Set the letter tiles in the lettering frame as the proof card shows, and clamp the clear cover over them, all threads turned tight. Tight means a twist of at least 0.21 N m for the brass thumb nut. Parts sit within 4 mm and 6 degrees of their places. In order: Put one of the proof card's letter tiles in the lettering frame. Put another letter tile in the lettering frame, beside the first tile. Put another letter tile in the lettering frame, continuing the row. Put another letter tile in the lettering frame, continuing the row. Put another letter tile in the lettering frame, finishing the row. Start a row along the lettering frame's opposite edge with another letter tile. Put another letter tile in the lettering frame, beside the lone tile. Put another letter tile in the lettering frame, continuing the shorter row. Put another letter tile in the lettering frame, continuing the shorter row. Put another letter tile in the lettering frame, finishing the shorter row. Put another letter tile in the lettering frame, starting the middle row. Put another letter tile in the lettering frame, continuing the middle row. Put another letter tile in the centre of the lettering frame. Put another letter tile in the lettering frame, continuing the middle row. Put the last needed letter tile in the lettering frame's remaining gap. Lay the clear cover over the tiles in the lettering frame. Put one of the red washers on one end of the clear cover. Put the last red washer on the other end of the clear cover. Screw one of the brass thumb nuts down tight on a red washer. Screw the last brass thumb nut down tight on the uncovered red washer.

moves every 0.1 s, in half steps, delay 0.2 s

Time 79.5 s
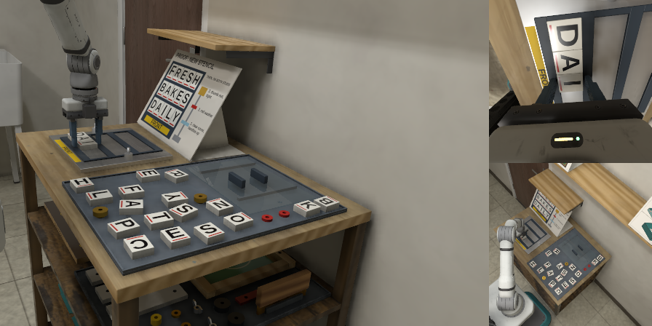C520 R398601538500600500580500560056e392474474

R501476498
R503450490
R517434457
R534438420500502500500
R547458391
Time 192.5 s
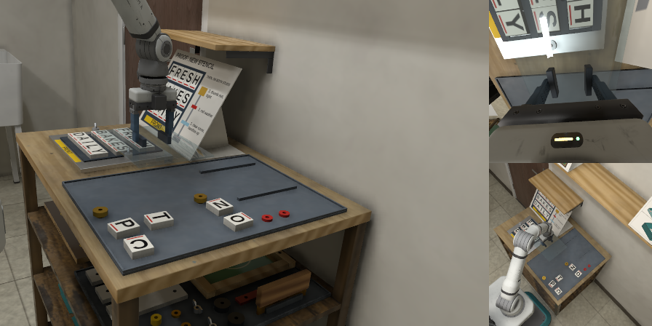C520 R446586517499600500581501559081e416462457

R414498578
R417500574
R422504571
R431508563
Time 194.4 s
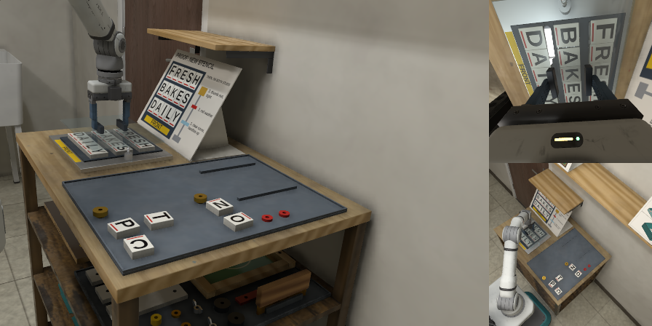C520 R412590548498600501580501560081e399475474

R498504499
R498506499
R498510499
R500510500
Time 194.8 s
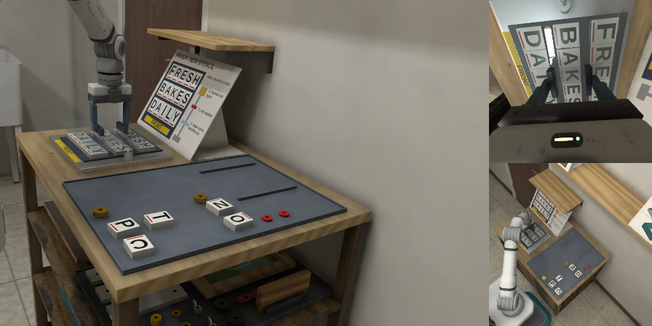C520 R412592548498600501580501560081e399476475

R500512500
R500514500
R500510500
R500504500
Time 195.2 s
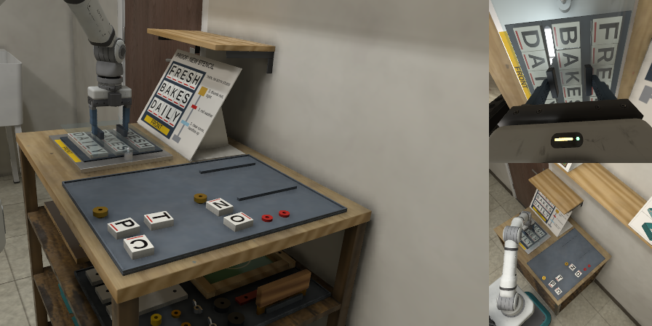C520 R411594548498600501580501560081e399478476

R500500500
hold
hold
R500500500502500501512
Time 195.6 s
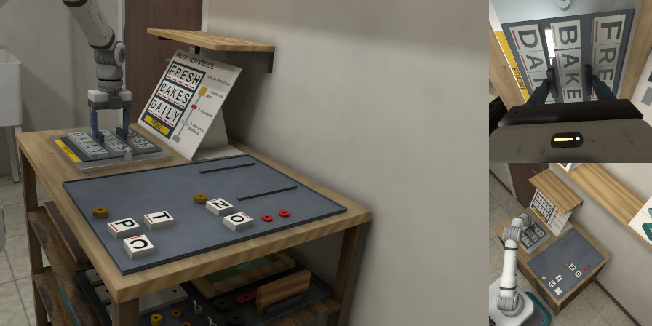C520 R412596548499600500580501560081e399479476

hold
hold
hold
hold
R498500499
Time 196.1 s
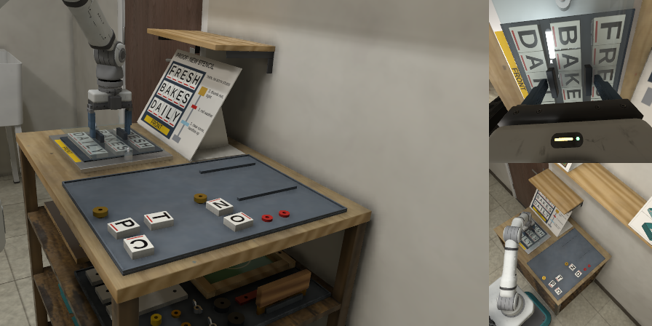C520 R412596548498600501580501560093e399479476

hold
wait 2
R505478497
R514456488500498500460
R544452461500498500460
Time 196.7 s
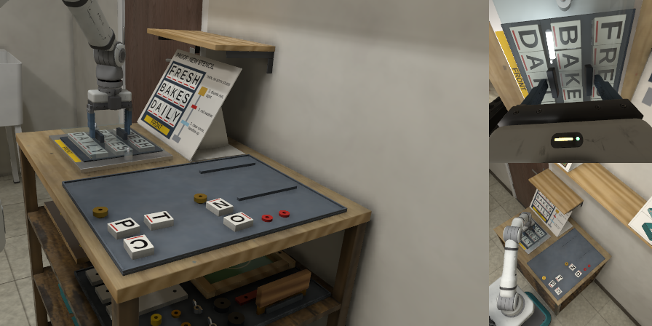C520 R411596548498600501580501560093e399479476

R575466432500494500460
R599482415500490500460
R606490410498484499460
R605498408498478499465
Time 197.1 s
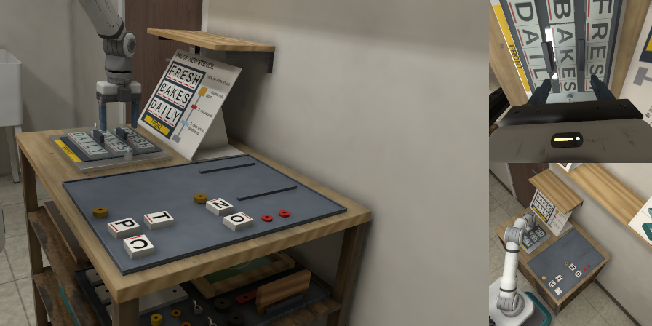C520 R423588539498600501578501563074e403471470

R605498408498476499500
R608500407500474497500
R608500407500474497500
R608500407498474499500
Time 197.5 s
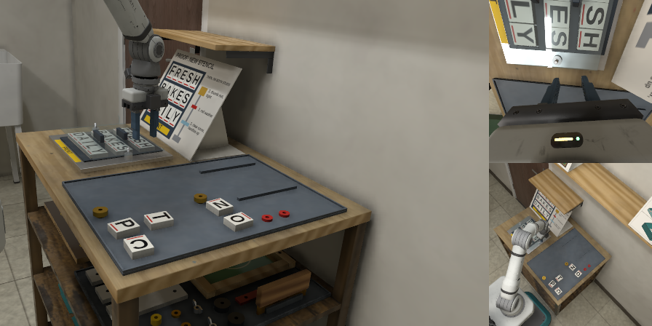C520 R445587520498600501568501574038e415465460

R607498409498474499500
R605500408498472499500
R605500408498472499500
R608500407498474499500
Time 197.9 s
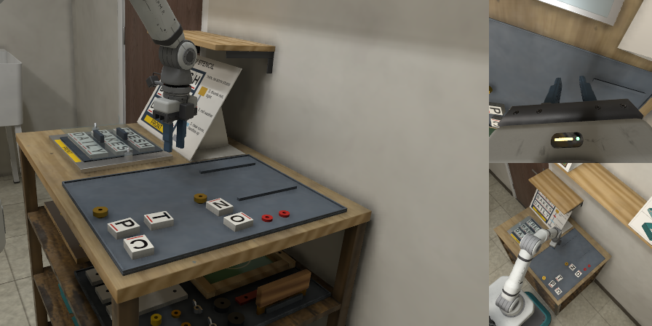C520 R467587501499600501552500585035e426462450

R608500407501474498500
R607500409501474498500
R605500408498474499500
R607500409498476499500
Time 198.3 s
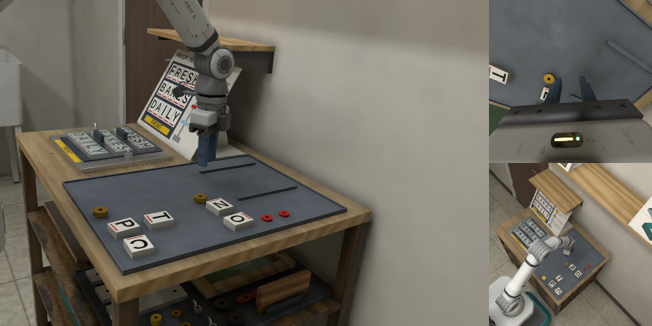C520 R490587483499600501535499594035e438463441

R604504409498478499500
R599516415500484497500
R585528427498490499500
R559534450
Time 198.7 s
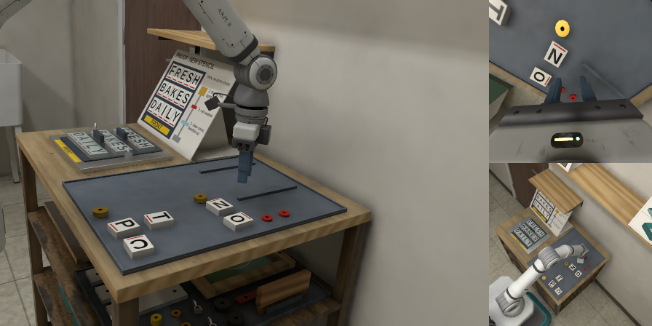C520 R512588464499600500519500598035e449467431

R534534471
R514526488
R505520497
hold
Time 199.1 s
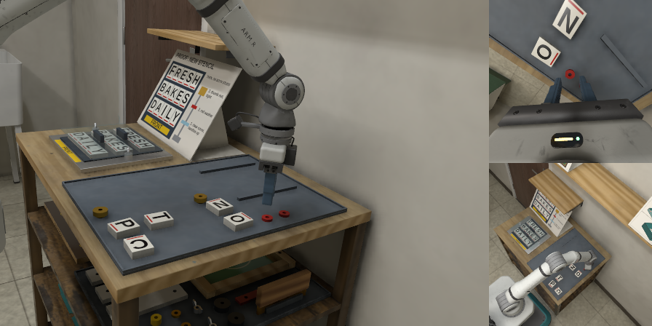C520 R523595455499600500516500599035e458475426

hold
hold
hold
hold
R498516499
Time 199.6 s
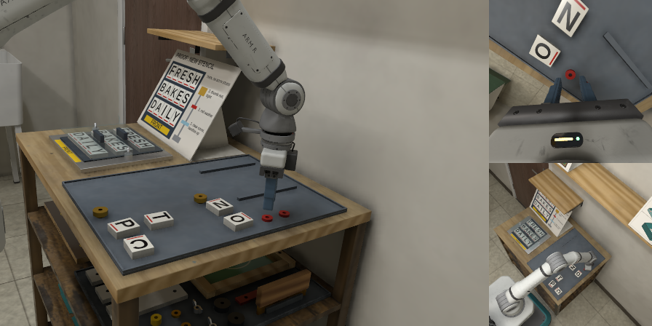C520 R523597455500600500516500599035e459476426

R498532499
R498540499
R500534500
R500522500
R500514500
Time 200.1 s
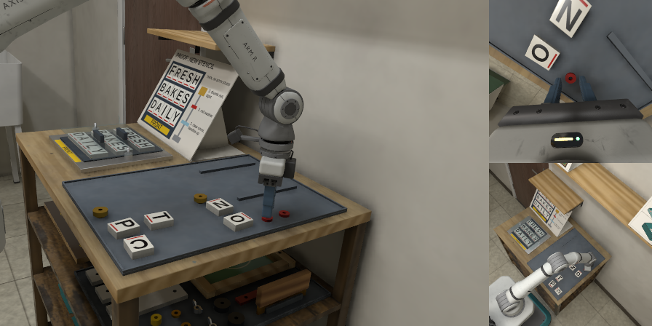C520 R523602455500600500516500599035e461479427

hold
hold
R500500500501500498480
hold
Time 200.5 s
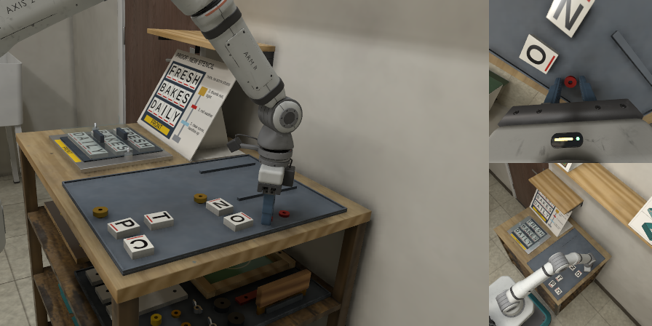C520 R523605455500600500516500599035e462481427

hold
hold
hold
hold
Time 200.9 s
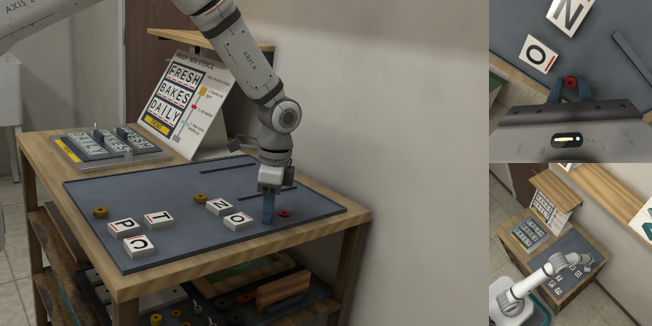C520 R523605455500600500516500599024e462481427

hold
hold
R497478500
R495454503
R477428515
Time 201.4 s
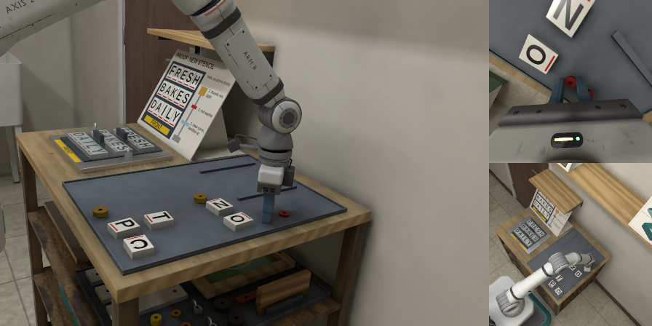C520 R523605455500600500516500599023e462481427

R456420532
R429434553
R409458568
R397482577
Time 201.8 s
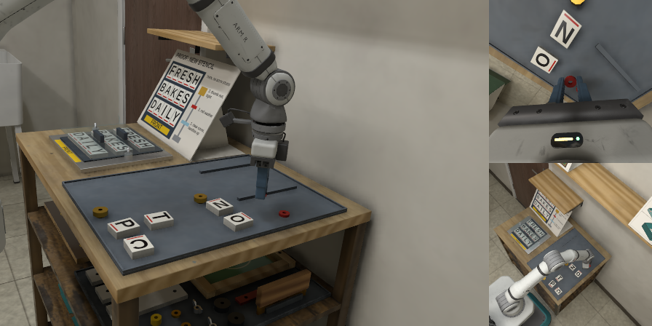C520 R517591459501600500516499599023e456472427

R396494578
R394500577
R394500577
R394500577
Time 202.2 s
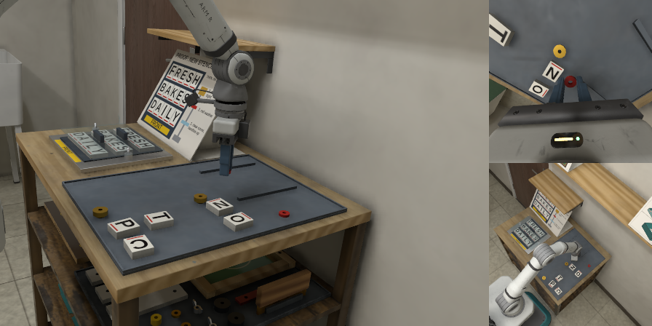C520 R496587474501600500516500599023e443464434

R394500577
R396498578
R395498580
R393500578
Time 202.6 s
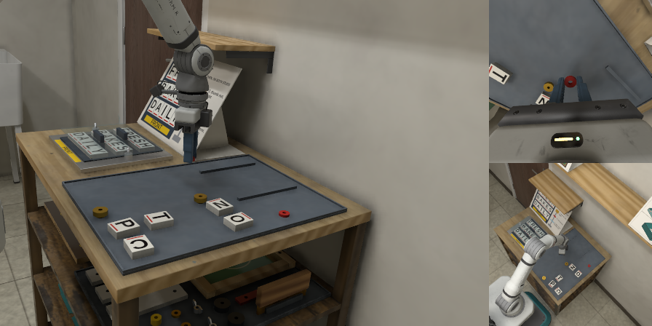C520 R474587490501600500516500599023e432460443

R394500577
R396500578
R397500577
R405504570
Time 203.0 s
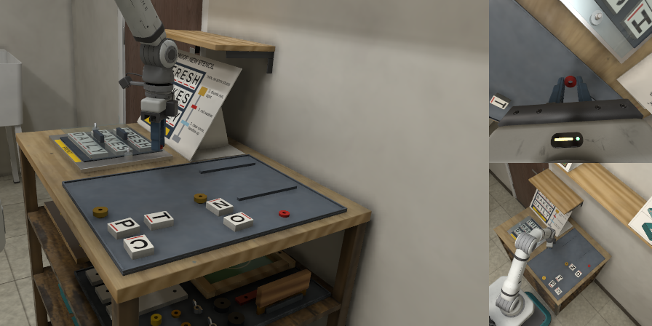C520 R452587506501600500516500599023e421460451

R418504560
R441506545
R462506528
R479506516
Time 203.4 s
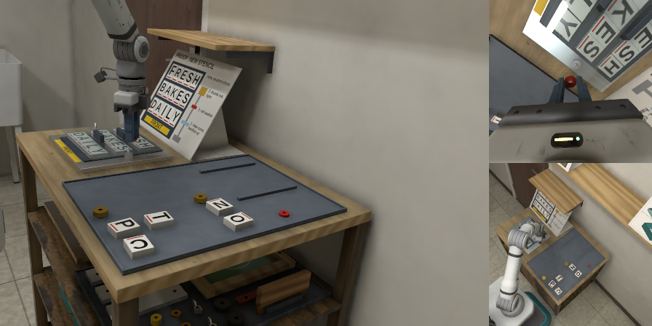C520 R433588519501600500516500599023e411462459

R487506510
R493506505
hold
hold
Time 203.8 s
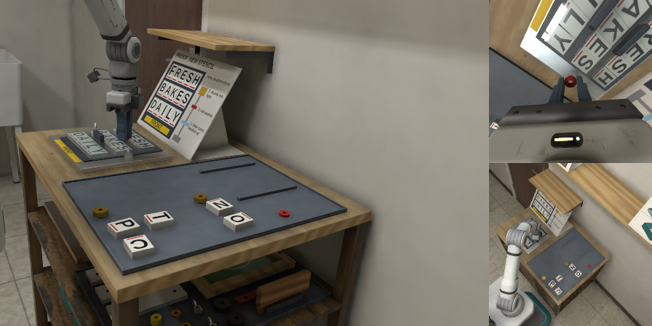C520 R429589522500600500516500599023e408463461

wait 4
R506506499
R514514498
R514518498
R508518499
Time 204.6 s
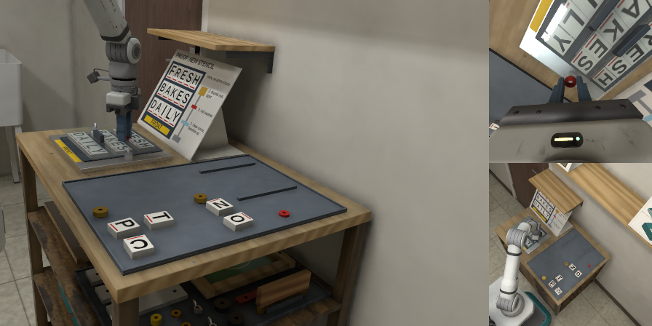C520 R429590522500600500516500599023e408464462

R503514500
R500510500
R500508500
R498510499
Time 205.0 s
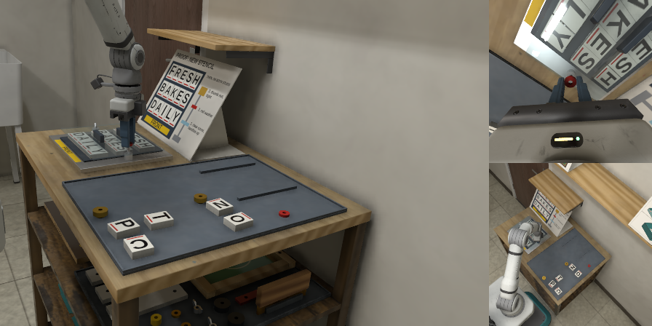C520 R431594522500600500516500599023e410466463

R500512500
R500512500
R500512500
R500510500
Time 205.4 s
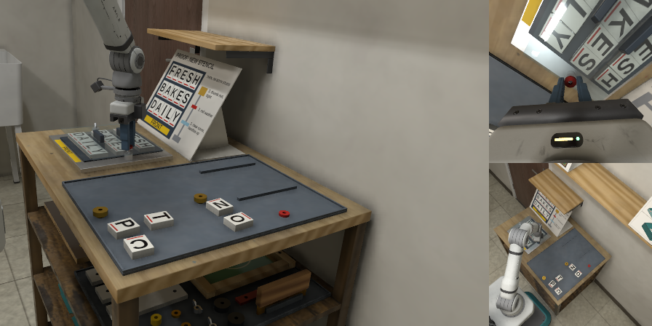C520 R431596522500600500516500599023e410467464

R500506500
R500502500
hold
hold
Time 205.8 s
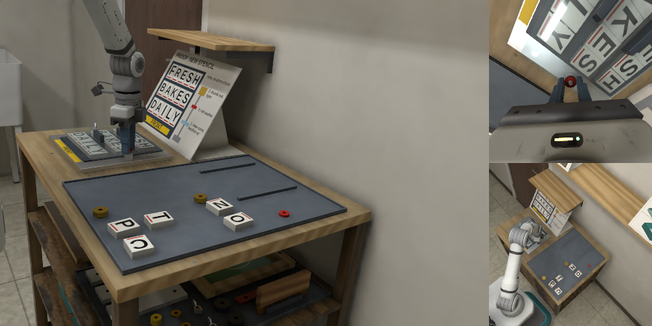C520 R431598522500600500516500599023e410468465

hold
R500500500502500501511
hold
hold
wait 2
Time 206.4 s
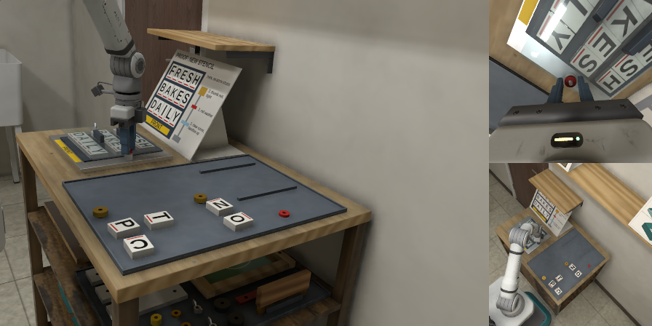C520 R431598522500600501516499599032e411468465

hold
R501478498
R508456493
R538448475500498500500
R573456454
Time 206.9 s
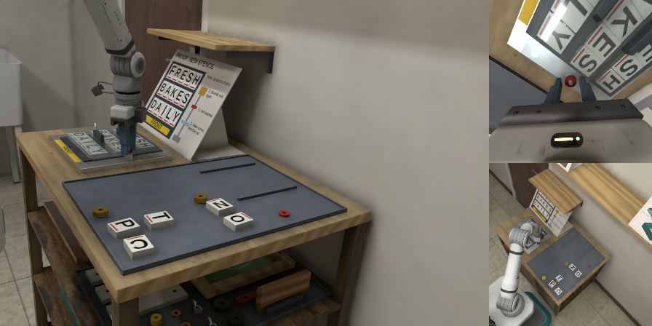C520 R431597522500600501516499599034e410468465

R600472439499496502500
R608484433498492499500
R610496430498490499500
R612498431498488499500
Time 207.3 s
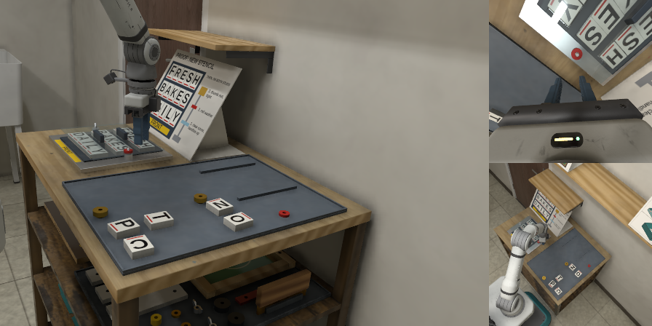C520 R444588515499600501515499599034e416462457

R614500432500488500500
R612500431500488500500
R610500430498488499500
R612500431498488499500
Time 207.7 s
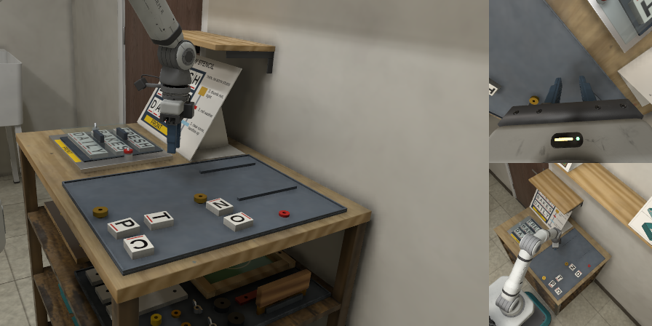C520 R467587501499600500506500600034e428462449

R612500431500488497500
R613500429501488498500
R610500430500488500500
R612500431498490499500
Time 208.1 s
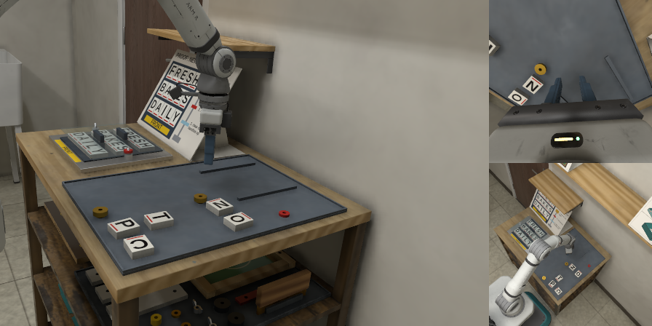C520 R491587487500600500498500600034e440465442

R612502431498490499500
R609508431498490499500
R599518438500492500500
R581530450
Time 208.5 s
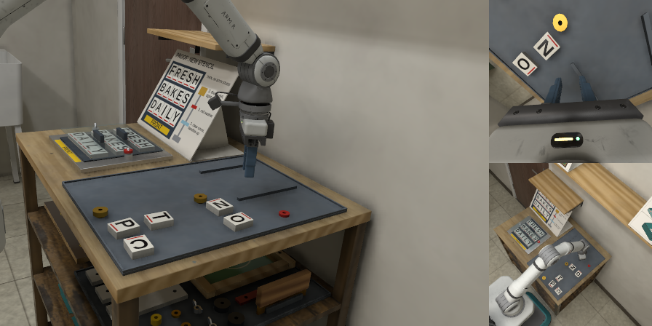C520 R514588473500600500490500599034e452472434

R555532467
R528532481500500497500
R511524493
R503518497
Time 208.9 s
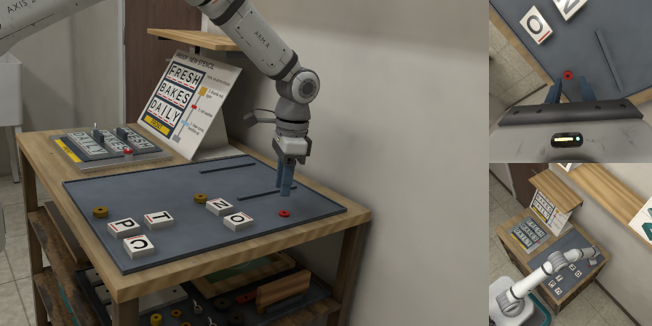C520 R531593463499600500486500599034e462482429

hold
R500502500
hold
hold
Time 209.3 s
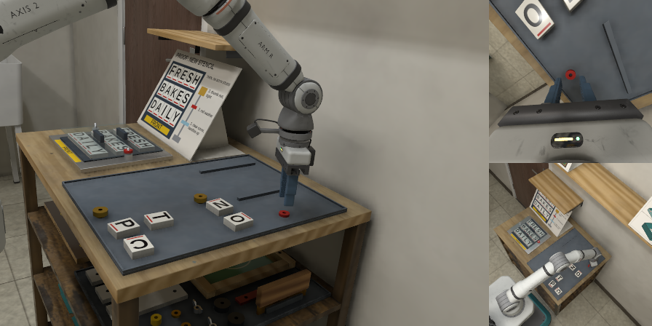C520 R533597462500600500486500599034e464485429

hold
R500516500
R499532502
R499540502
R502534501
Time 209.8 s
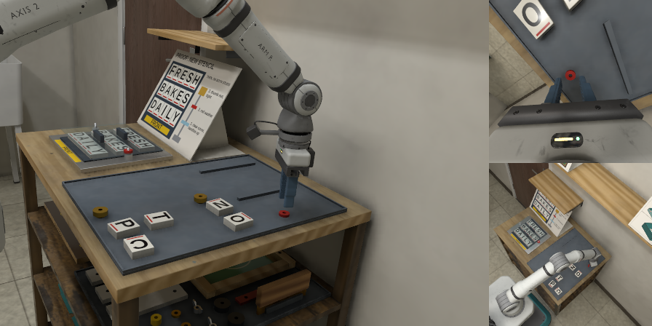C520 R533599462500600500486500599034e464485429

R500522500
R500512500
R500504500
hold
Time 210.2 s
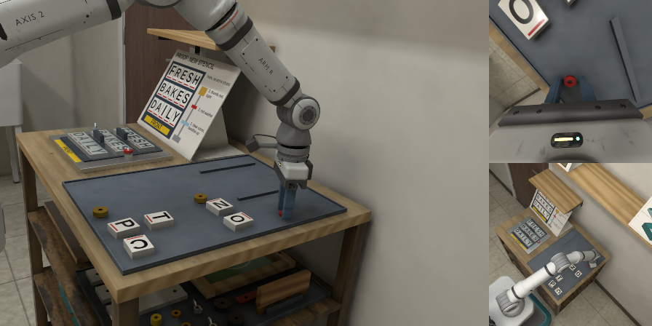C520 R533605462500600500486500599034e466490430

hold
R500500500500500500481
hold
hold
hold
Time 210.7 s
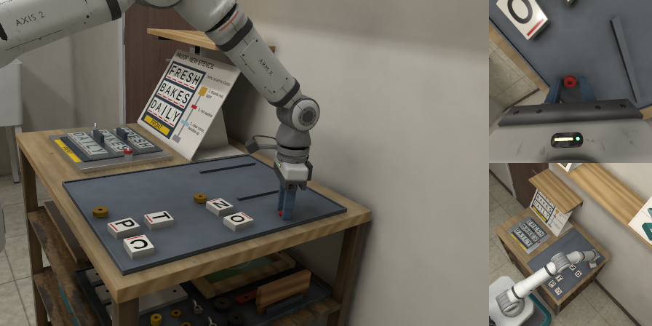C520 R533605462500600500486500599032e466490431

hold
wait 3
R498476499
R496450502
R477424520
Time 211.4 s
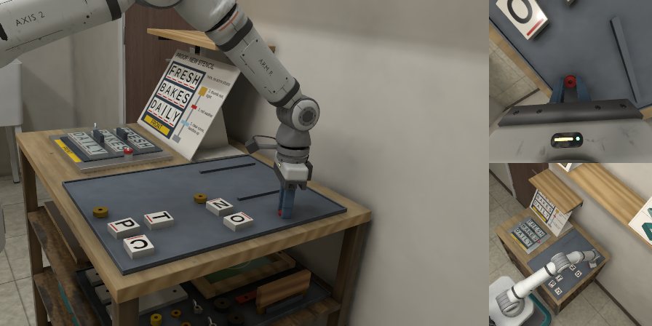C520 R533605462500600500486500599022e466490431

R450420540
R423436561
R404462577
R395484585
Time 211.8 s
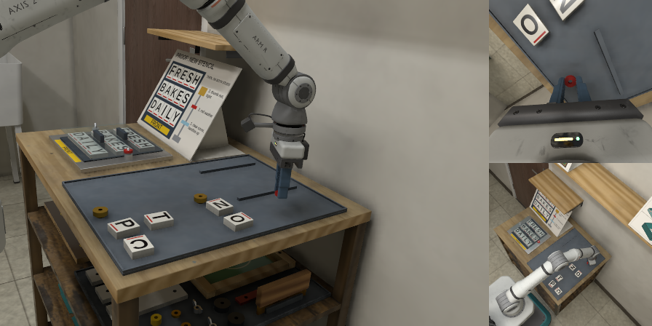C520 R528593466500600500486500599022e460480431

R394494587
R393498586
R393500586
R394500587
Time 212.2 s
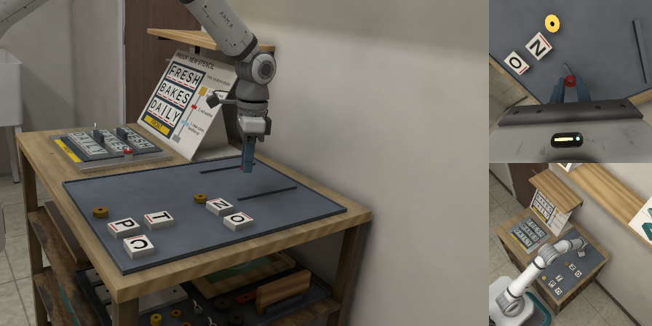C520 R507587482501600500486500599022e448471439

R394500587
R393498586
R393498586
R393500586
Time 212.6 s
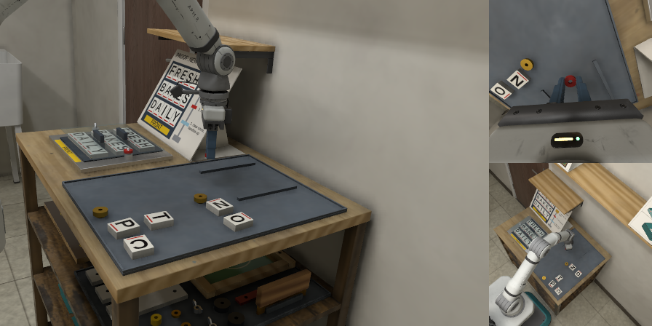C520 R485587499500600500486500599022e436468448

R394500587
R394500584
R394500584
R394498587502500501500
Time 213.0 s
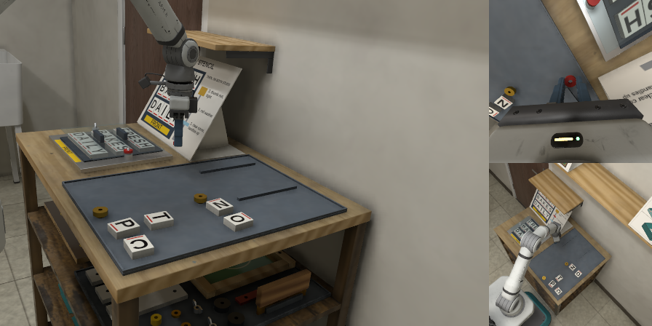C520 R463587517501600500486500599022e425468457

R394498587
R393500586
R393500586
R393500586
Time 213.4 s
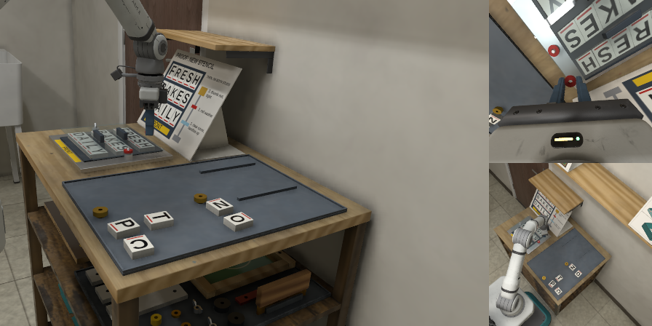C520 R441587534500600500486500599022e413471466

R394500587
R394500587
R394500584
R402500577
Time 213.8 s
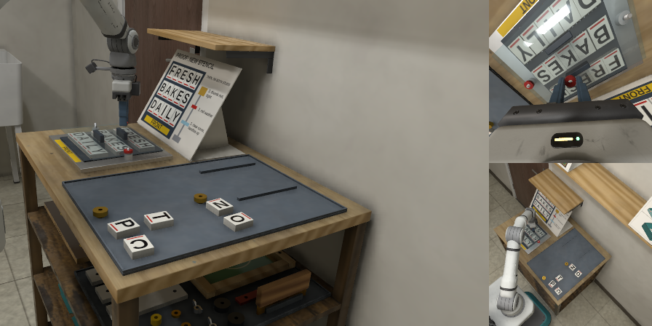C520 R418587552500600500486500599022e402478475

R414502569
R435504553
R457506535
R477506520
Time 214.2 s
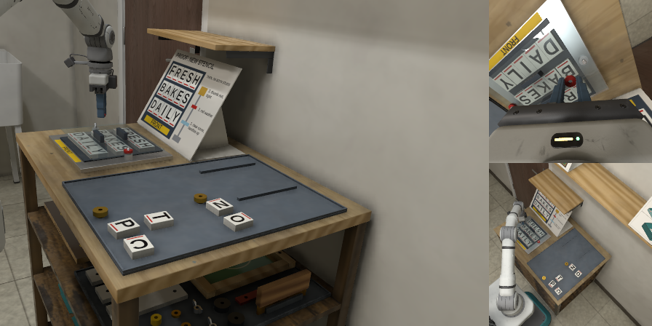C520 R398587568500600500486500599022e391490483

R486506512
hold
R496502502
R500500500
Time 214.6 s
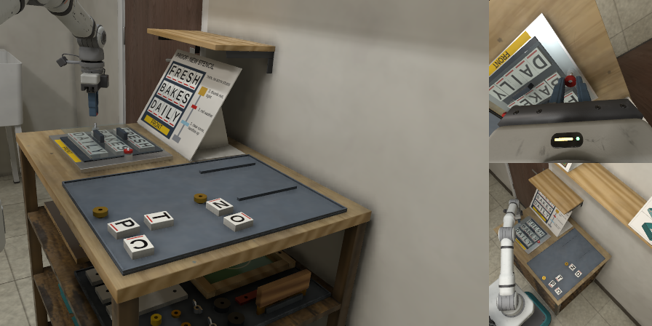C520 R391589573500600500486500599022e388496486

hold
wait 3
R506508499
R508518499
R508522499
